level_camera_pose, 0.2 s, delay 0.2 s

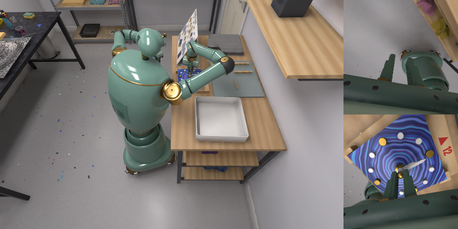R 120 899 1014, 0 100 0, 95 0 -31, 12. L -132 985 1238, -1 100 -1, 57 0 -82, 25. Base. Camera 1797, -1 82 58, 100 2 0
R530725503500600500595500469012 L467746559499600499557500418025 B500500500

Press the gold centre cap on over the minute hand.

R530725503500600500595500469051
